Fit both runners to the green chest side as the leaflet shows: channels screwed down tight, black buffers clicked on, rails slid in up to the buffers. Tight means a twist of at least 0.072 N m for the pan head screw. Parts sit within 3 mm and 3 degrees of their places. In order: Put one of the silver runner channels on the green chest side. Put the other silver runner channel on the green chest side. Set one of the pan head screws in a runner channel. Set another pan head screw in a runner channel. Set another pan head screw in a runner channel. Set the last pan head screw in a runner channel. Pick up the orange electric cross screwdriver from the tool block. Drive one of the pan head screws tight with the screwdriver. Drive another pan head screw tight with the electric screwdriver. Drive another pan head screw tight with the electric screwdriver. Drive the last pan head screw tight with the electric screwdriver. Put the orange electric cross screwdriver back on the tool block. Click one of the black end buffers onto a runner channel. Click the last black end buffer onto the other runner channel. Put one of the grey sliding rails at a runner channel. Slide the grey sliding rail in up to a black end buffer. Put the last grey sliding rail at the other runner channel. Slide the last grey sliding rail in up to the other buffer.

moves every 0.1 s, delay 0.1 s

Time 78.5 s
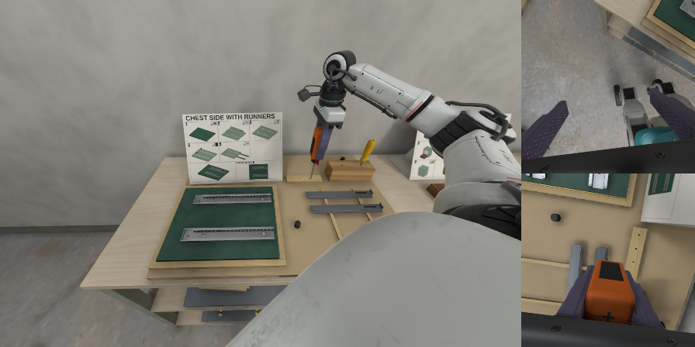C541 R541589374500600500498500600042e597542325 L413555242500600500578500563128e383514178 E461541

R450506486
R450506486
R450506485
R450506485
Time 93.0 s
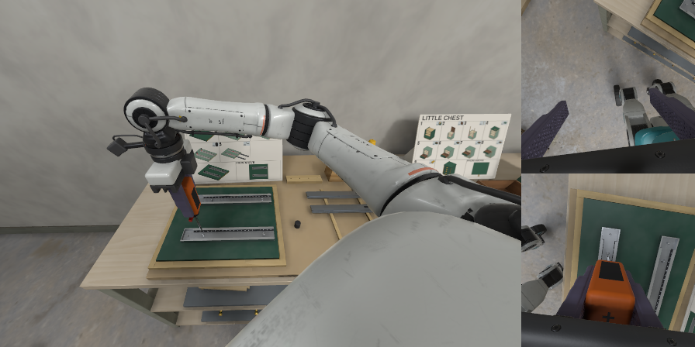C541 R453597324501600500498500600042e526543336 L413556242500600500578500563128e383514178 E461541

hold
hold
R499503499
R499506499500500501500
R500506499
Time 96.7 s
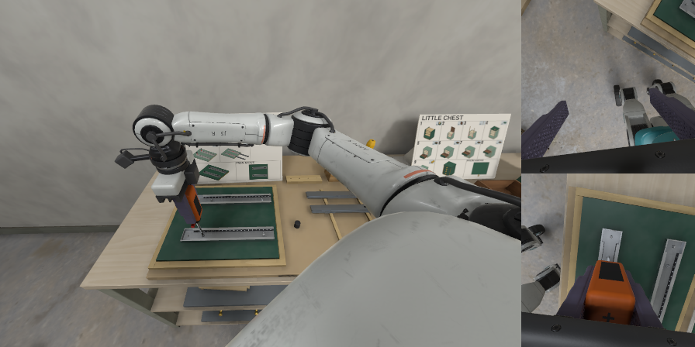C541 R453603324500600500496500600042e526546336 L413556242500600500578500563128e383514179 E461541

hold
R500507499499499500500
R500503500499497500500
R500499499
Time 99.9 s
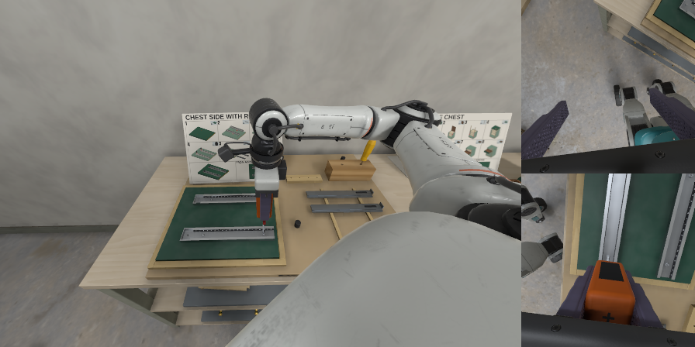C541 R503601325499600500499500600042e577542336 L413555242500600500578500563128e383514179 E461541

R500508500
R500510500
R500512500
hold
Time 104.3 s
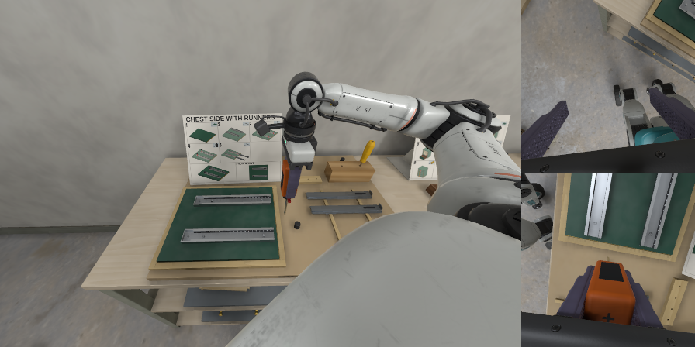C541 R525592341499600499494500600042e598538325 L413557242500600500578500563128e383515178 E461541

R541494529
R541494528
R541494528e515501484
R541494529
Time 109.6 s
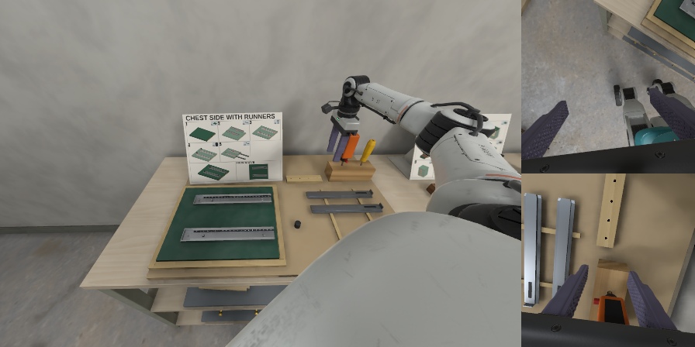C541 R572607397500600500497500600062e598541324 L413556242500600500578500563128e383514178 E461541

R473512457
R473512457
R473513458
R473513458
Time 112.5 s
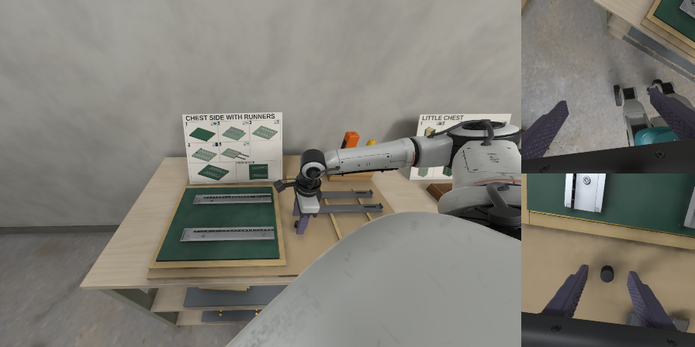C541 R533635337500600500497500600062e603545320 L413556242500600500578500563128e383514178 E461541

hold
R500500500500500500460
R500500500500500500460
R500500500500500500460
hold
R500500500500500500460
R500500500500500500461
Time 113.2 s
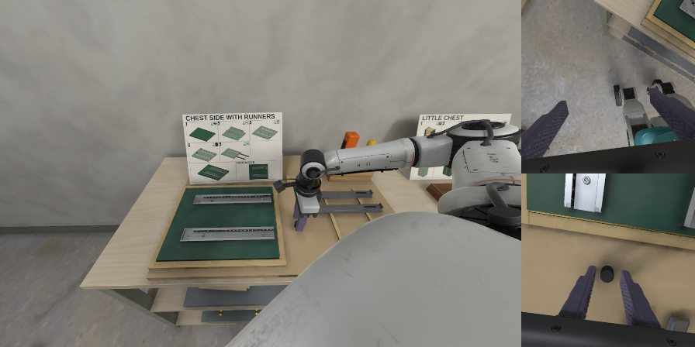C541 R533635337500600500497500600022e603545320 L413556242500600500578500563128e383514178 E461541

hold
hold
hold
hold
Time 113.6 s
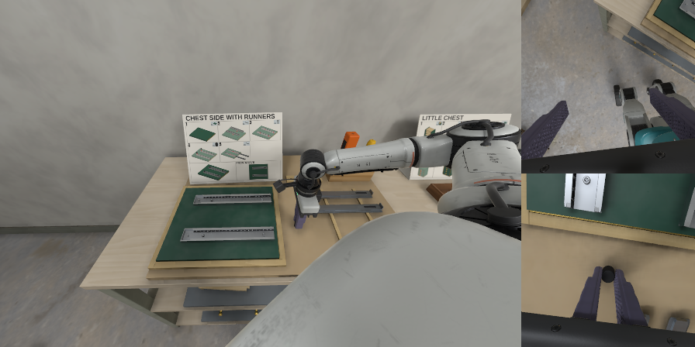C541 R533635337500600500497500600019e603545320 L413556242500600500578500563128e383514178 E461541

R500497500
R500493500
R500484500
R499473500
R490470503
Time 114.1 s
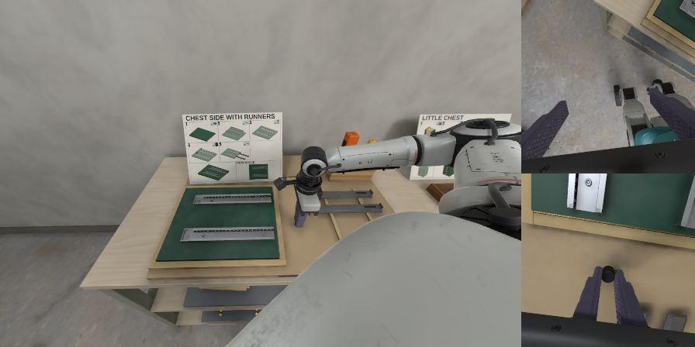C541 R533630337500600500498500600019e604542319 L413556242500600500578500563128e383514178 E461541

R476475507e484503515
R464484511
R456493514
R453499514
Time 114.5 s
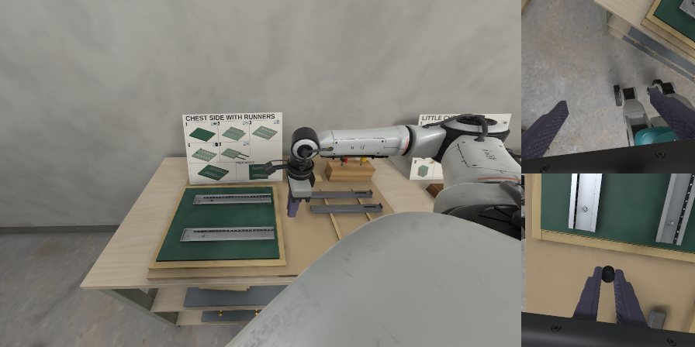C541 R521620341500600500497500600019e592546328 L413556242500600500578500563128e383514178 E461541

R452500515
R452500515
R453500515
R453500515
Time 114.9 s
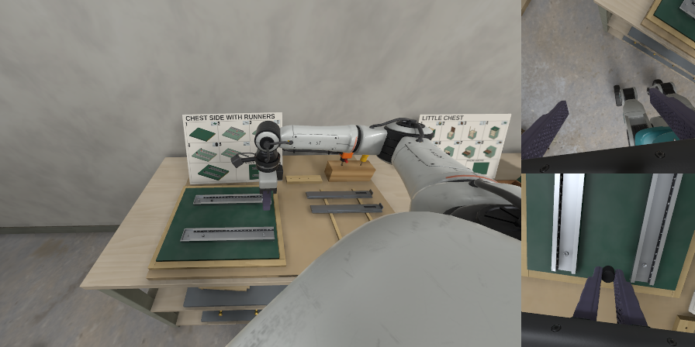C541 R500620347501600499497501600019e571552336 L413556242500600500578500563128e383514178 E461541

R452500514
R452500514
R453500515e452498503
R453500515
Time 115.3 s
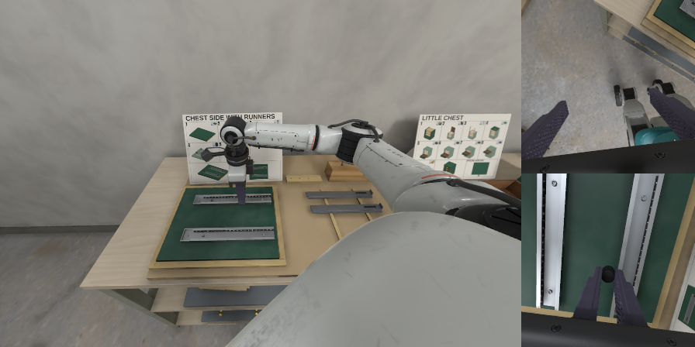C541 R479620353501600499497501600019e549553339 L413556242500600500578500563128e383514178 E461541

R452499515
R453501514
R456502513
R460504510
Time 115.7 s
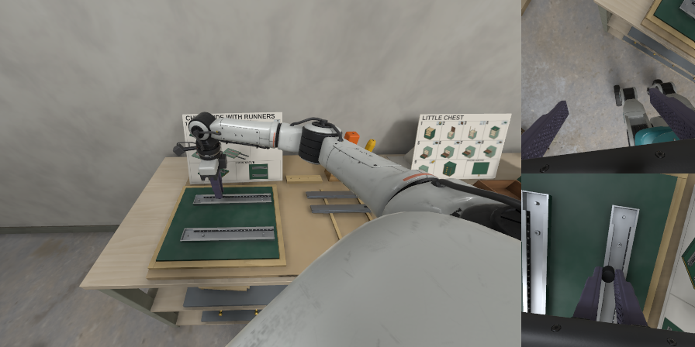C541 R458620359501600499497501600019e525552335 L413555242500600500578500563128e383514178 E461541

R466506505
R474506502
R483505502
R491503501
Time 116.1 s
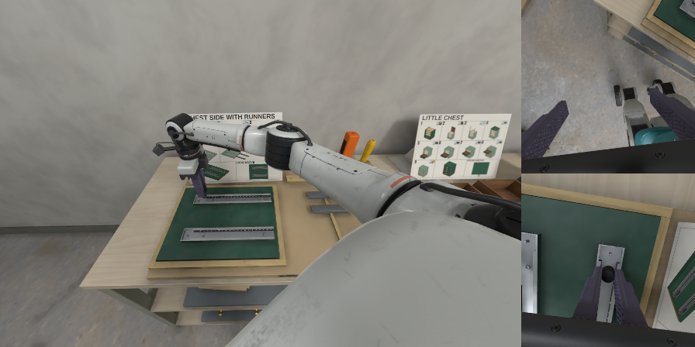C541 R444622361501600500497500600019e510551328 L413555242500600500578500563128e383514178 E461541

R497502501
hold
R500500500
hold
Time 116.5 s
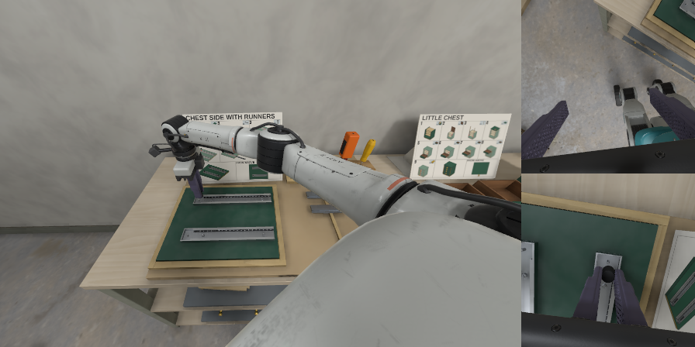C541 R443623361500600500497500600019e509551327 L413555242500600500578500563128e383514178 E461541

R497502499
R493506499
R492508498
R496508499
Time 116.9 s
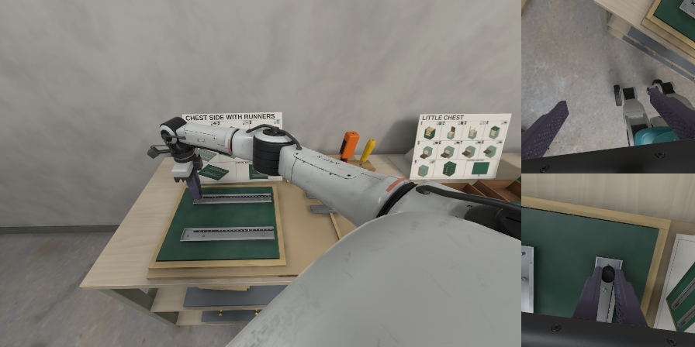C541 R440625361500600500497500600019e506551325 L413555242500600500578500563128e383514178 E461541

R499507500
R500506501
R500506500
R500507500
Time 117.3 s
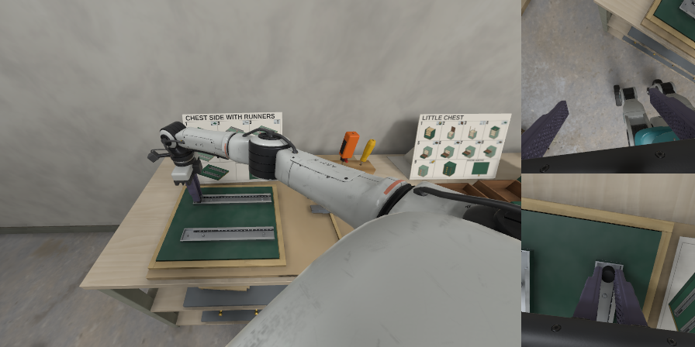C541 R440628361500600500497500600019e505552324 L413555242500600500578500563128e383514178 E461541

R500508500
R500507500
R500510500
R500512500
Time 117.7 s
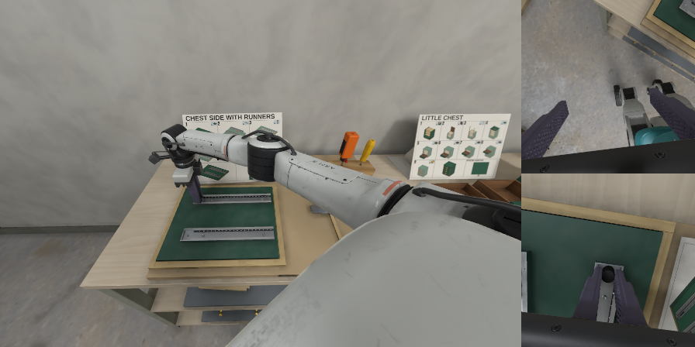C540 R440629361500600500497500600019e504553324 L413555242500600500578500563128e383514179 E461541

R500513500
hold
R500510500
R500506500
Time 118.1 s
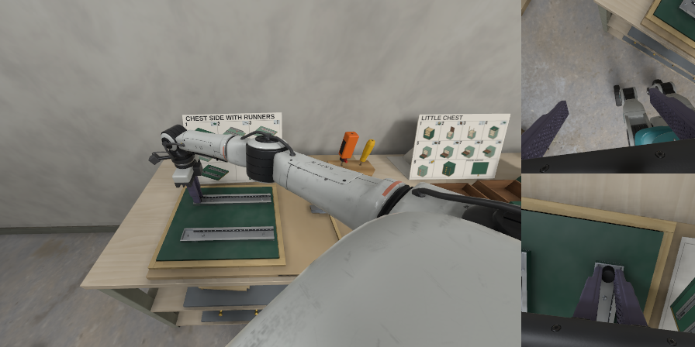C540 R440630361500600500497500600019e504553324 L413556242500600500578500563128e383514179 E461541

R500502500
R500499500
R500497500
hold
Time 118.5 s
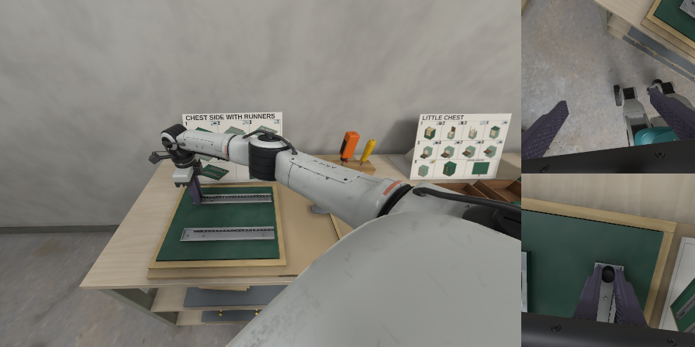C541 R440629361500600500497500600019e505553324 L413555242500600500578500563128e383514178 E461541

hold
R500500500
hold
hold
hold
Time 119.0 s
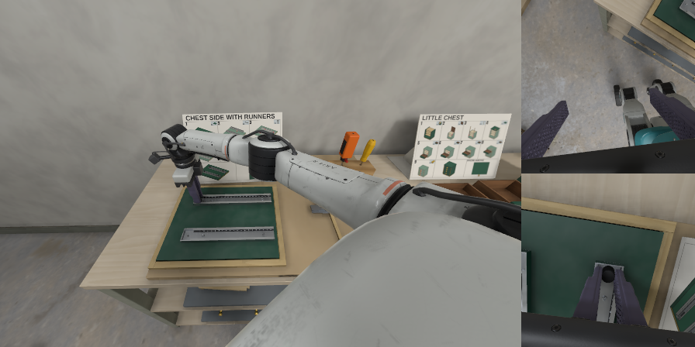C541 R440629361500600500497500600019e505553324 L413555242500600500578500563128e383514178 E461541

R500500500500500500525
hold
hold
hold
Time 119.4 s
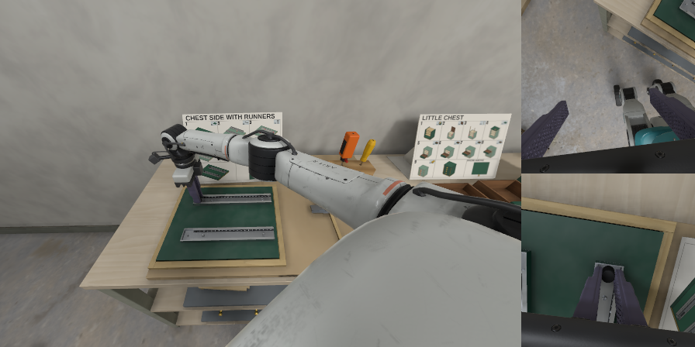C541 R440629361500600500497500600019e505553324 L413555242500600500578500563128e383514178 E461541

hold
hold
R500499499
R500494499
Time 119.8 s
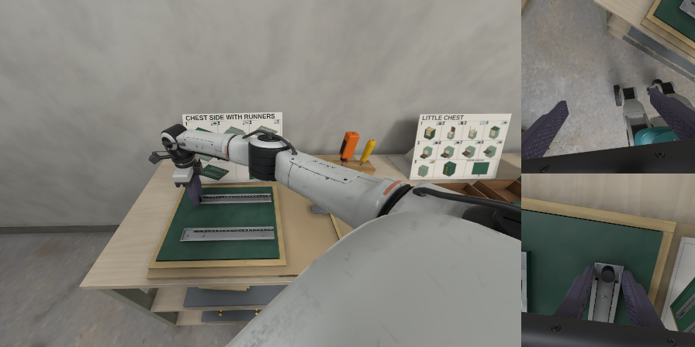C541 R440629361500600500497500600044e505553324 L413555242500600500578500563128e383514178 E461541

R501487500
R506480500500501500500
R514474498500503500500
R528479495499505500500
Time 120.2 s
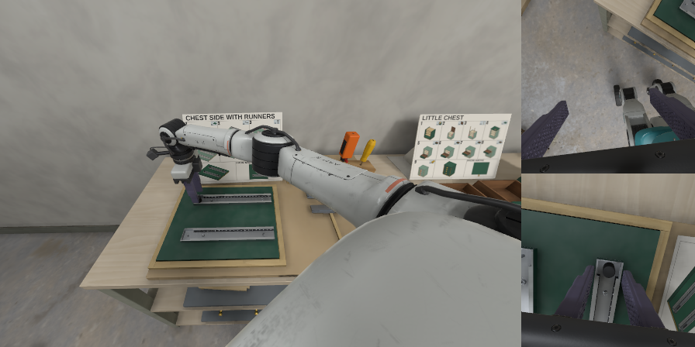C541 R442622361500600501499499600044e512550329 L413555242500600500578500563128e383514178 E461541

R542488492499507500500
R550494490499508500500
R552495489499508500500
R552495489499508499500
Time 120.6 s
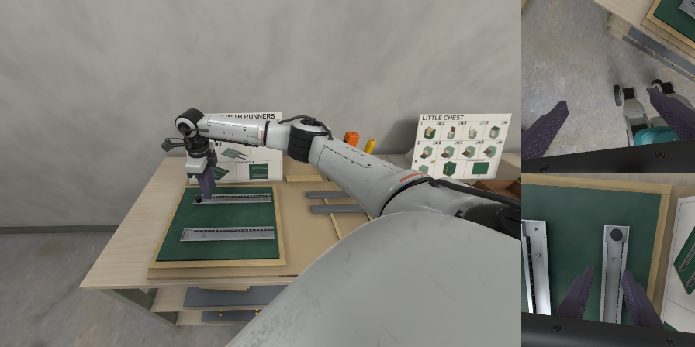C541 R463616356499600501511499599044e537551338 L413555242500600500578500563128e383514178 E461541

R552495489499508499500
R552495490498508499500
R552495490498509499500
R552495489499509499500
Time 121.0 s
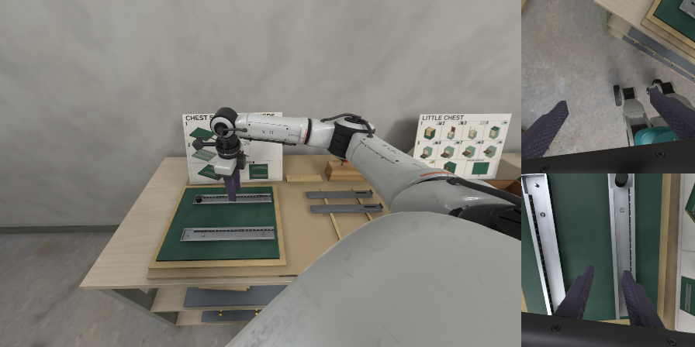C541 R483614353499600501522499598044e561550339 L413555242500600500578500563128e383514178 E461541

R553495489499508499500
R553495490499508500500
R552495490499509500500
R552494490499509499500
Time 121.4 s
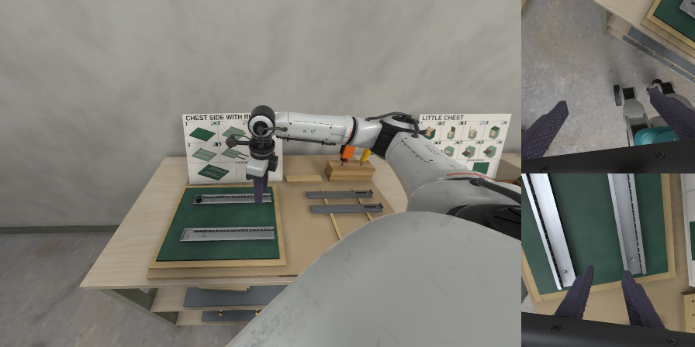C541 R510611348499600501536499593044e584547332 L413555242500600500578500563128e383514178 E461541

R552494489499508499500
R552495490499508499500
R551495490499508499500
R547495491499508500500
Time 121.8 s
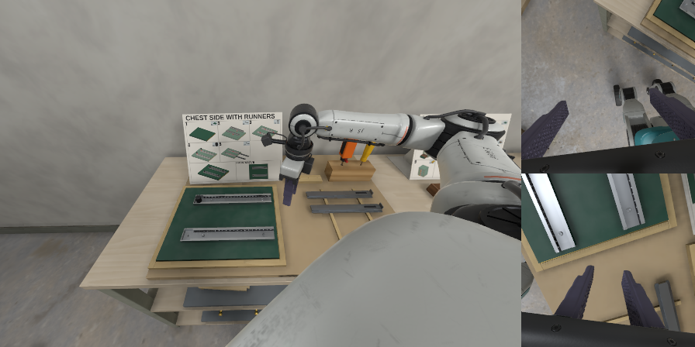C541 R530609344500600501546499589044e604540319 L413555242500600500578500563128e383514178 E461541

R541495492499507500500
R531496494499505499500
R519498496
R509499498500501500500
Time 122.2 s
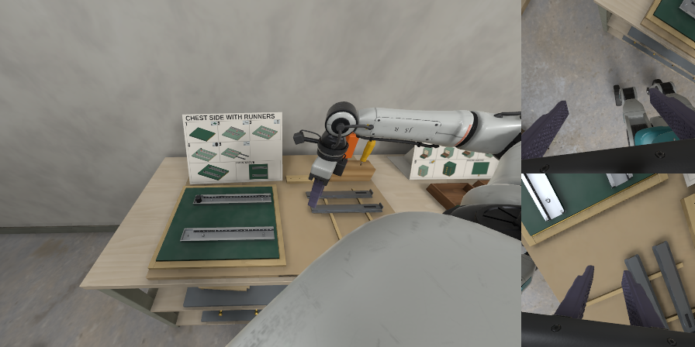C541 R546607341500600500554500584044e614534307 L413555242500600500578500563128e383514178 E461541

R503500500500501500500
R501500500
hold
hold
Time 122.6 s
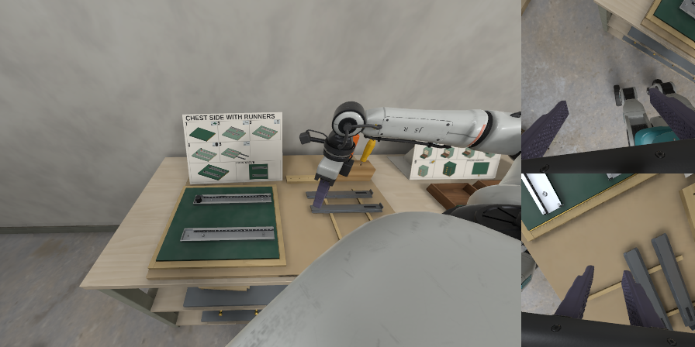C541 R548607340500600500555500584044e615533306 L413555242500600500578500563128e383514178 E461541

B500500503
B500500510
B501500519
B502500527
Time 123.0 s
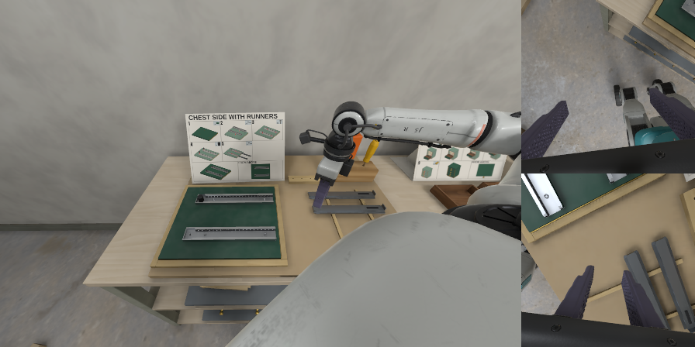C541 R547607340500600500555500584044e615533307 L413555242500600500578500563128e383514178 E461541

R499500501 B502500536
B502500544
R499500500 L500500499 B502500551
B502500557
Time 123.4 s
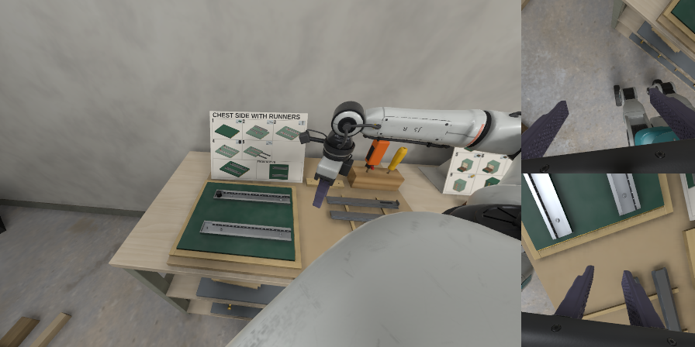C541 R547607340500600500555500584044e614533307 L413555242500600500578500563128e383514178 E461541

B503500563
L500500499 B503500568
R499500500 B503501572
B504501575
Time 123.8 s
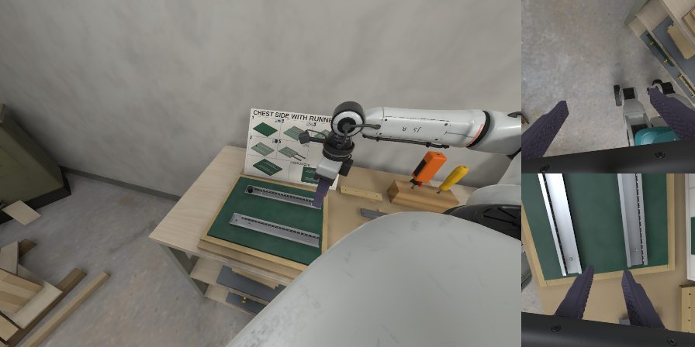C541 R547607340500600500555500584044e614534307 L413555242500600500578500563128e383514178 E461541

B504500578
B503500579
R501500500500499500500 L500500500 B503500579
B504500578
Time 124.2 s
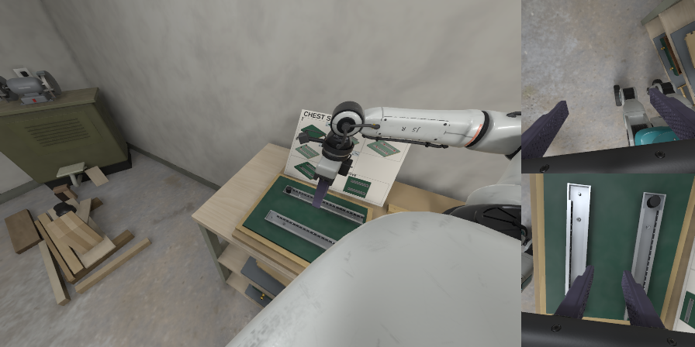C541 R547607340500600500554500584044e614534307 L413555242500600500578500563128e383514178 E461541

B504500577
B503500574
B503500570
B503501566
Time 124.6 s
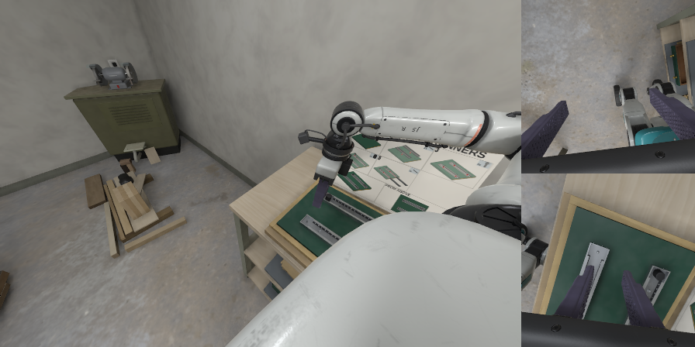C541 R547607340500600500554500584044e617534305 L413555242500600500578500563128e382515181 E461541

B503501561
B503500554
B502500547
R501500500 L501499501 B501500540
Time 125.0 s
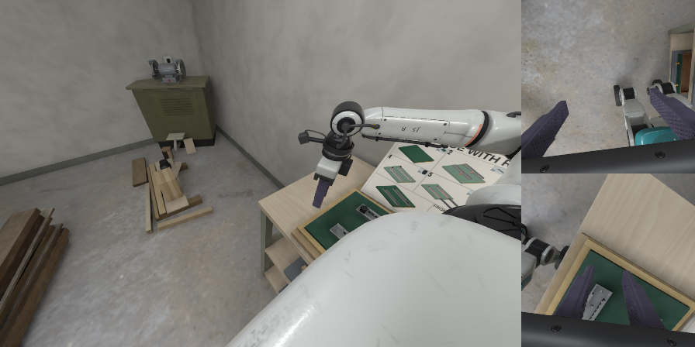C541 R547607340500600500554500584044e614534307 L413556242500600500578500563128e383515178 E461541

B501500532
B501500523
R501500500500501500500 B501500515
L500500501
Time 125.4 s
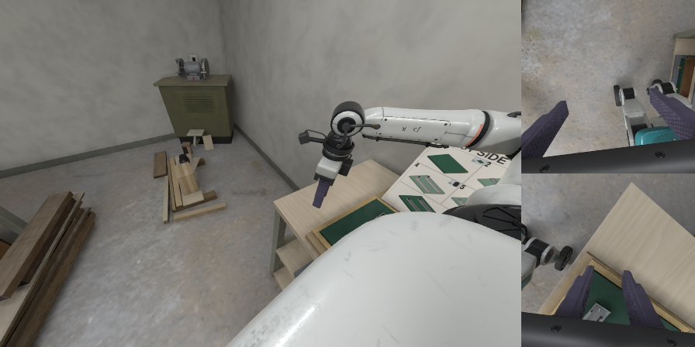C541 R547607340500600500555500584044e615534307 L413555242500600500578500563128e383514178 E461541

B496500498
B486500492
R501500499 B475500486
B465500481
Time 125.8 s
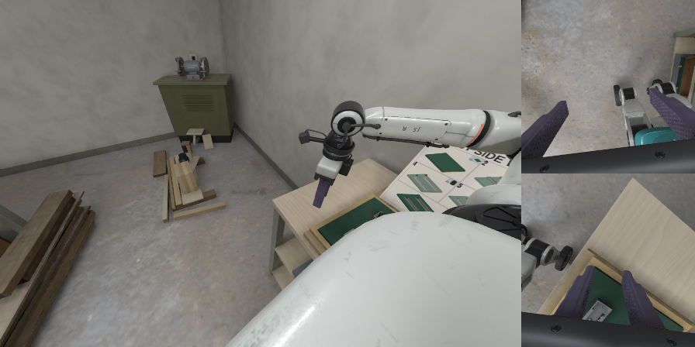C541 R548607340501600500555500584044e615533307 L413555242500600500578500563128e383514178 E461541

B457501476
R501500500 L501500500 B450502472
B444502468
B439502465
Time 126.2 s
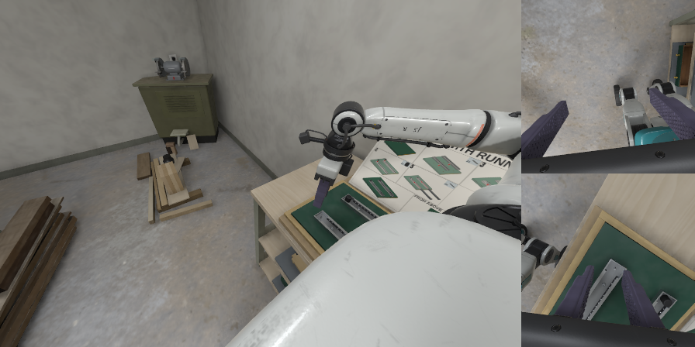C541 R548607340500600500555500584044e615533307 L413556242500600500578500563128e383514178 E461541

B436502464
B435502463
B435502463
B438502465
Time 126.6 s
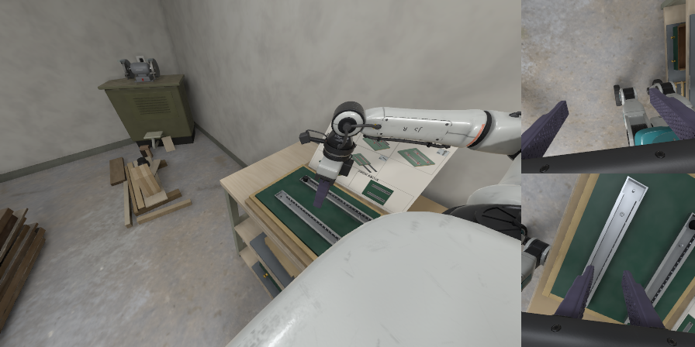C541 R548607340500600500555500584044e615533307 L413555242500600500578500563128e383514179 E461541

B442502467
B447502470
B454501473
B462501478
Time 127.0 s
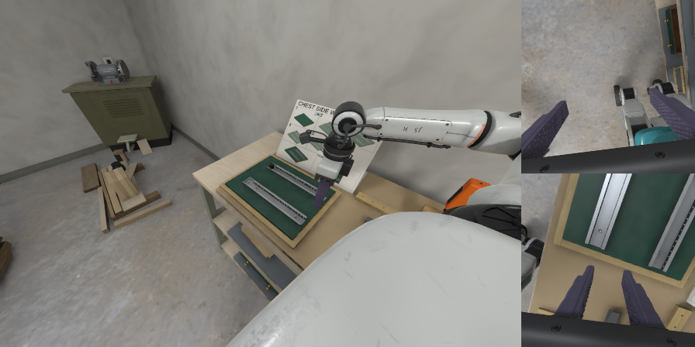C540 R548607340500600500555500584044e614533307 L413555242500600500578500563128e383514179 E461541

B471500483
B480500489
B491500495
hold
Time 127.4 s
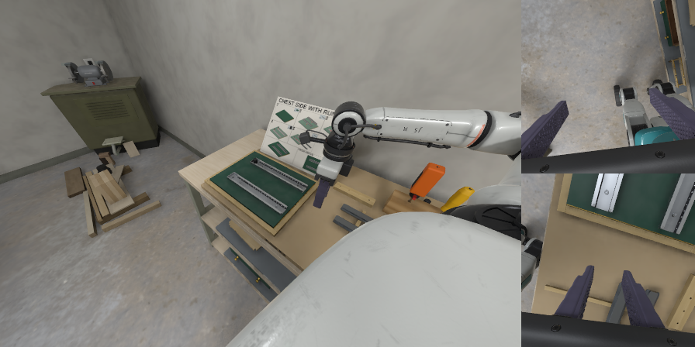C540 R547607340500600500555500584044e614533307 L413555242500600500578500563128e383514179 E461541

R498500501
hold
hold
hold
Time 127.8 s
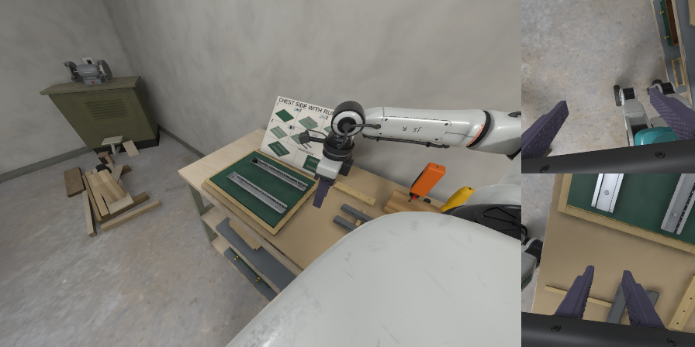C541 R547607340500600500555500584044e614533307 L413555242500600500578500563128e383514179 E461541

hold
hold
E488500
E463500
E438500
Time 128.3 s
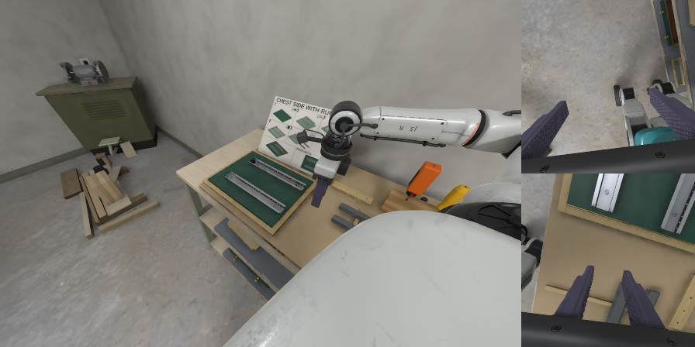C541 R541607342500600500550500586044e610533313 L413555238500600500574500567128e386514172 E458541

E428500
E441500
hold
hold
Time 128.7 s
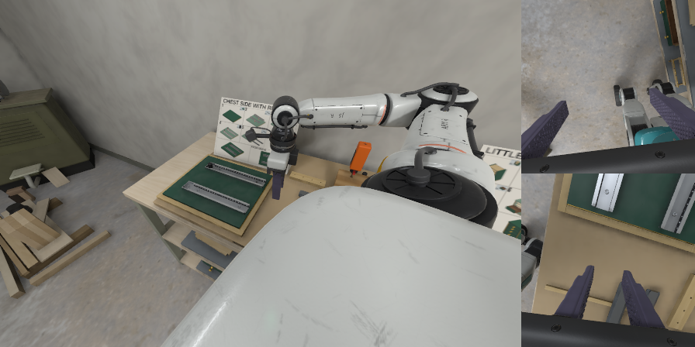C541 R510607349500600500526500597044e584533339 L413555214500600500554500584128e405514144 E443541

hold
hold
hold
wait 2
R504500504500502500500
